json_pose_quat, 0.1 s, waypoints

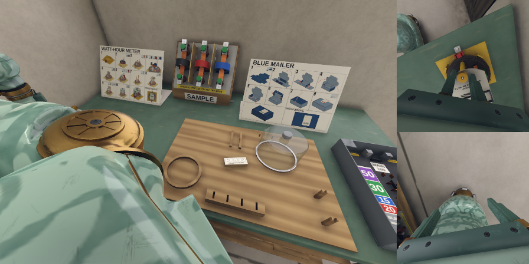R 167 -253 440, -1 0 -100, -63 -78 0, 110. L -153 735 999, 0 0 -100, -13 99 0, 30. Base. Head 58 44. Camera 112 70 1369, 38 61 -69, 85 -52 0
{"right": {"position": [0.167, -0.253, 0.440], "rotation": [0.000, 0.943, -0.333, -0.005], "gripper": 0.110}, "left": {"position": [-0.153, 0.735, 0.999], "rotation": [0.002, 0.068, -0.998, -0.002], "gripper": 0.030}, "base": [0.000, 0.000, 0.000], "head": [1.019, 0.767]}

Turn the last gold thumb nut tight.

{"right": {"position": [0.168, -0.254, 0.440]}, "left": {"position": [-0.154, 0.735, 0.999], "rotation": [0.003, 0.121, -0.993, -0.001], "gripper": 0.003}, "head": [1.016, 0.767]}
